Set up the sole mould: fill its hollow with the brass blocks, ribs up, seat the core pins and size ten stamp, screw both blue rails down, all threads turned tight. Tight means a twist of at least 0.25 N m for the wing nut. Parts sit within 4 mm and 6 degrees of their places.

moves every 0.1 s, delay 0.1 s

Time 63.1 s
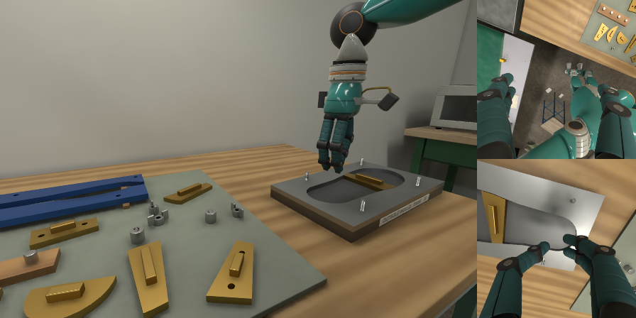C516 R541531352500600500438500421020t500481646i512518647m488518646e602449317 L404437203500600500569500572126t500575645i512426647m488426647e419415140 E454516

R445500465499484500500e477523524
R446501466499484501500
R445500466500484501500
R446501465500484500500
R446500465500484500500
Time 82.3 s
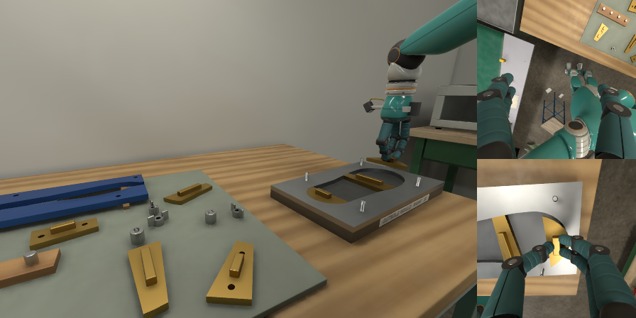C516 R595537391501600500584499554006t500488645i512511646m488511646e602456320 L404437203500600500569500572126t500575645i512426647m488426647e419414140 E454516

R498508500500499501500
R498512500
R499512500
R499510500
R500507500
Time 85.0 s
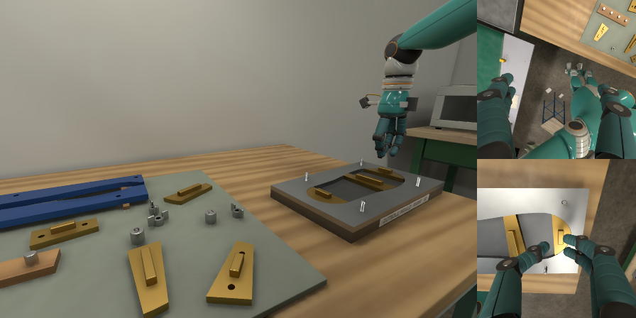C516 R589532390500600500579500562021t500481645i512518646m488518646e602454319 L404437203500600500569500572126t500575645i512426647m488426647e419415140 E454516

R452498490500479500500
R443500488500475500500
R438500487500472500500e490503508
R435500486499471500500e486509512
R434500486499471500500e483513515
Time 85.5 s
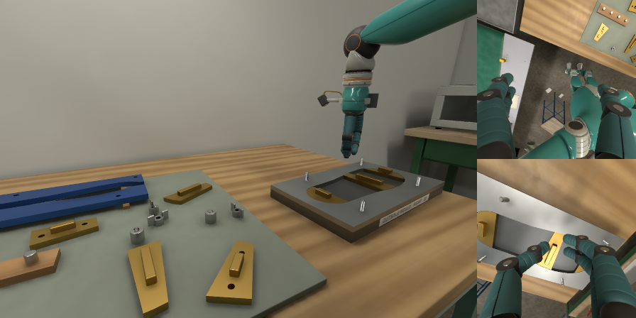C516 R559531383501600500542499591021t500481645i512518646m488518646e598455322 L404437203500600500569500572126t500575645i512426647m488426647e419414140 E454516

R435501486499471500500
R435500487500471501500
R435501486500472501500
R435501486500472500500
R434500486500471500500
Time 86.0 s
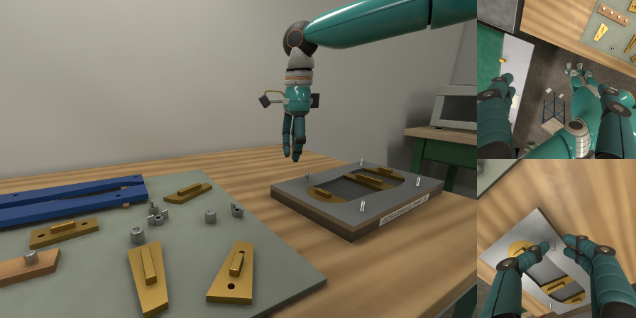C516 R524532375500600500489500599021t500481645i512518646m488518646e584465331 L404437203500600500569500572126t500575645i512426647m488426647e419414140 E454516

R435500487500471500500
R435500486500471500500e452513512
R435500486500471500500e449510509
R438500487500472500500e448509506
R442501487500474500500e449509502
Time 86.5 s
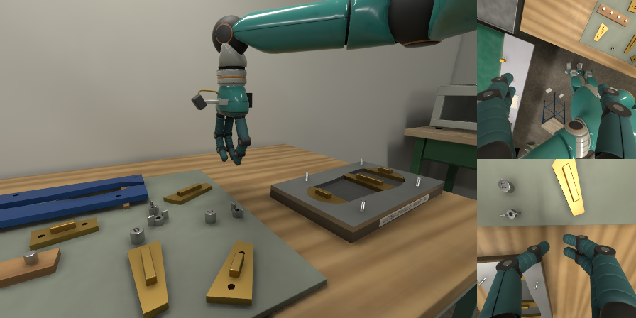C516 R493531368500600500444500583021t500481645i512518646m488518646e563471336 L404437203500600500569500572126t500575645i512426647m488426647e419414140 E454516

R451503490500478500500e456507499
R462508492500483500500
R476514494500489500500
R487514498
R496513500500499501500
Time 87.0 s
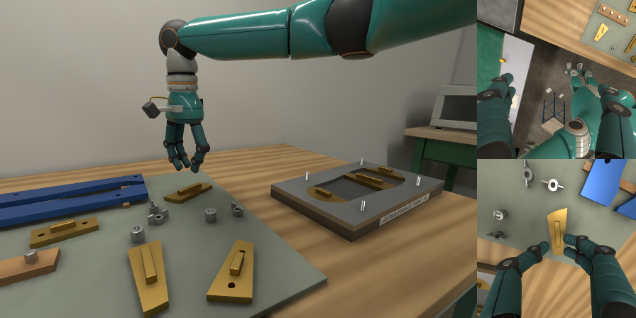C516 R472536364500600500420500561021t500481645i512518646m488518646e541476335 L404437203500600500569500572126t500575645i512426647m488426647e419414140 E454516

hold
hold
R500499500501500500500
hold
hold
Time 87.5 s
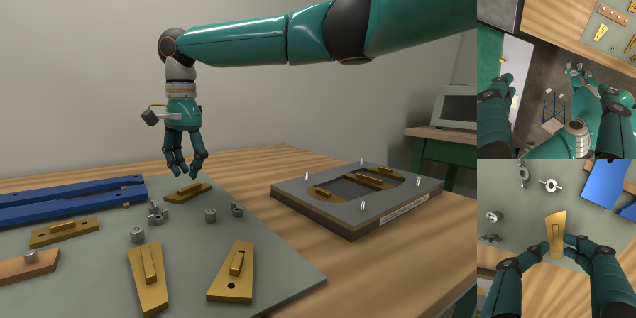C516 R471538364500600501420500560021t500481645i512518646m488518646e541477335 L404437203500600500569500572126t500575645i512426647m488426647e419414140 E454516

R501505501
R501510502
R501516502
R501519502
R501517501
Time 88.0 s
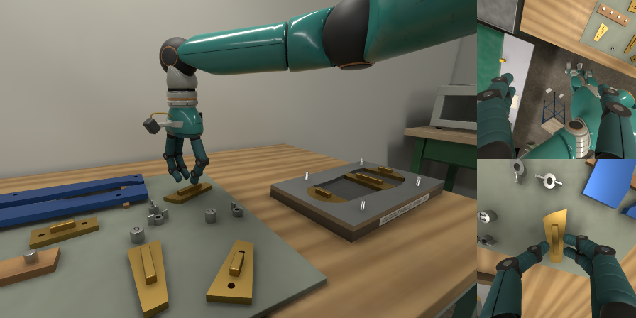C516 R472544365500600501420500560021t500481645i512518646m488518646e541480335 L404437203500600500569500572126t500575645i512426647m488426647e419414140 E454516

R500511501
R500505500
hold
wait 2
Rt500505500i500495500m500495500
R500499500
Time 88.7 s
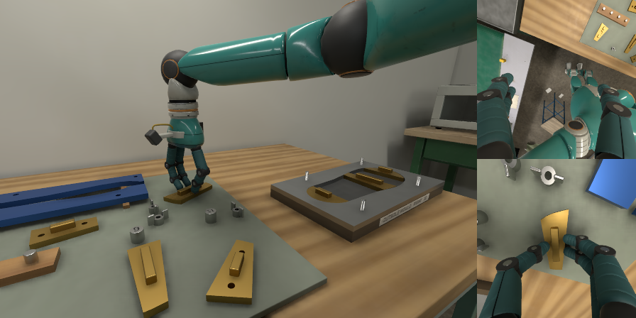C516 R472547365500600501420500560021t500481645i512518646m488518646e540481335 L404437203500600500569500572126t500575645i512426647m488426647e419414140 E454516

Rt500505500i500499500
R500499500t500500499i500500499m500495500
Rt500500499m500495500
Rm500495500
R500502500m500495500
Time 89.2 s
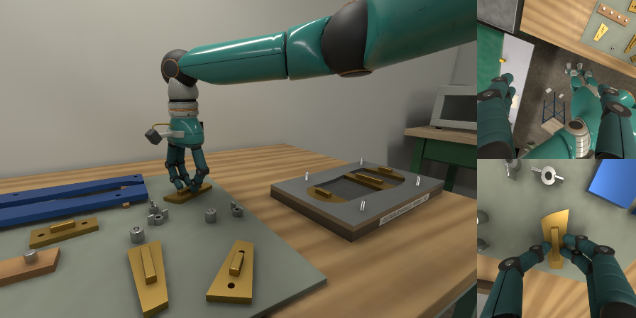C516 R472546365500600501420500560014t500483645i512517647m488512647e541481335 L404437203500600500569500572126t500575645i512426647m488426647e419414140 E454516

R501503500t500509497i500493498m500494497
R501503500t500518492i500486495m500487493
Rt500525487i500481492m500481490
Rt500522488i500486494m500480490
Rm500480490
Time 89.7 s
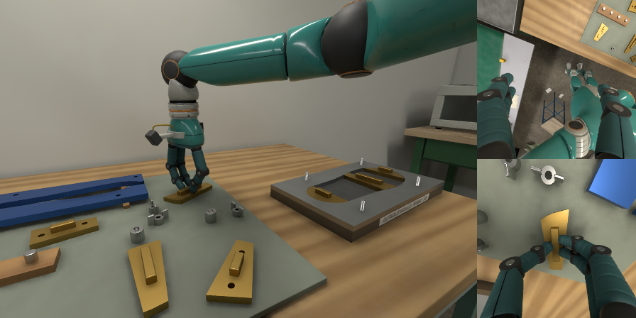C516 R472547365500600501420499560006t500487644i512510644m488510646e540481335 L404437203500600500569500572126t500575645i512426647m488426647e419414140 E454516

R500500500t500522489
R500494500
R500486500
R501473501
R504464500500499500500
R512467501500496500500
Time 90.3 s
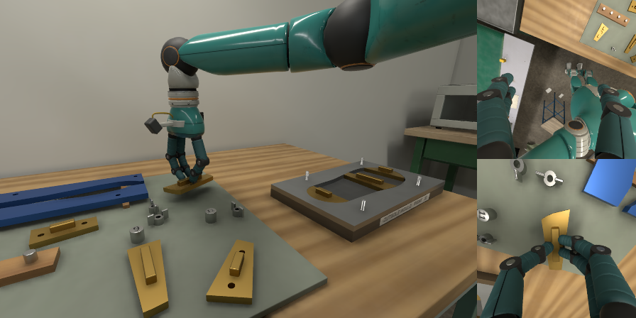C516 R473539365500600501420499560006t500487644i512511645m488510646e541479335 L404437203500600500569500572126t500575645i512426647m488426647e419414140 E454516

R523477504499493500500e522485503
R536489506499489500500e533488503
R545495508500487500500i500486493
R555500509500484500500
R561499509499482500500
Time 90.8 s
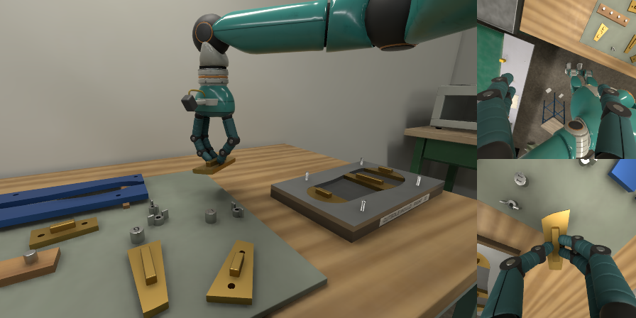C516 R493531368500600501409499542006t500487644i512511644m488510646e561471336 L404437203501600500569500572126t500575645i512426647m488426647e419414140 E454516

R564499510499481499500
R565499510500481499500
R565499510500481500500
R565498510500481500500
R564498510500481499500
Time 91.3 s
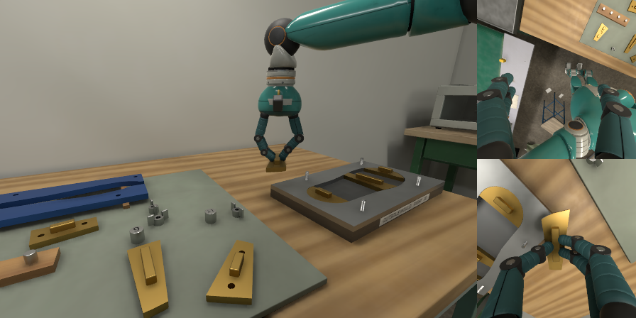C516 R524532373499600501401499511006t500487644i512511644m488510646e583465331 L404437203501600500569500572126t500575645i512426647m488426647e419414140 E454516

R564499510500481499500
R564499511499481499500
R565498511499481499500
R565498510500480500500
R564498510500480500500
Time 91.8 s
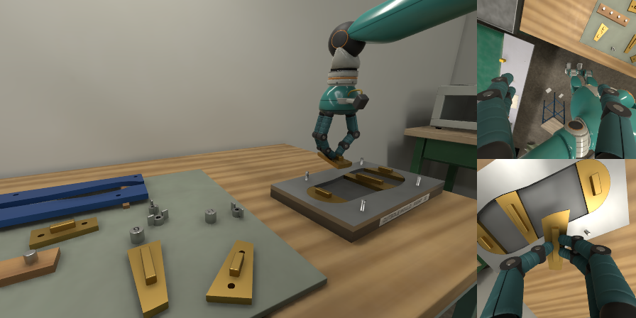C516 R562532380500600500404500472006t500487644i512511644m488510646e601452319 L404437203500600500569500572126t500575645i512426647m488426647e419414140 E454516

R559498509500482499500
R553500508500484499500
R543504506500487499500i500485493m500480491
R531509505501490500500
R518513503
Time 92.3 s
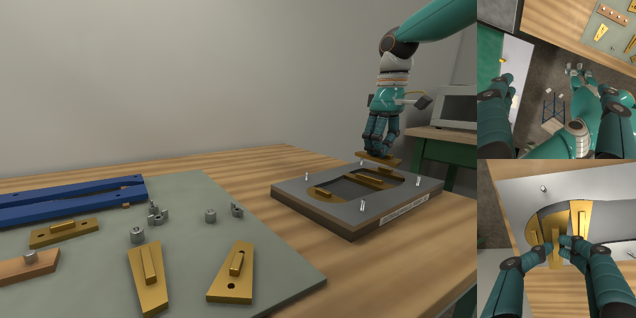C516 R586533384500600500414500449006t500487644i512510644m488510646e604449316 L404437203500600500569500572126t500575645i512426647m488426647e419414140 E454516

R508514501500498499500
R501508500
hold
hold
hold
hold
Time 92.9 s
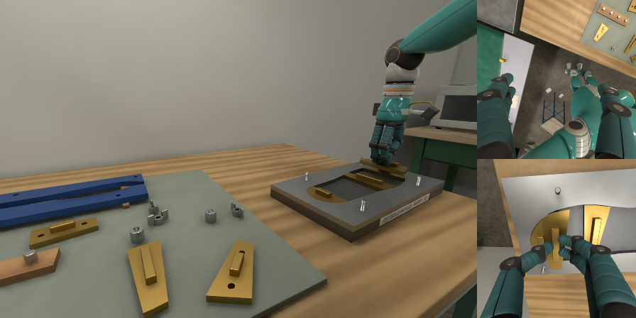C516 R590538385500600500416500446006t500487644i512510644m488510646e604451317 L404437203500600500569500572126t500575645i512426647m488426647e419414140 E454516

R498505499500498500500
R497511498500497500500
R498512497500497500500
R499509499
R500507500
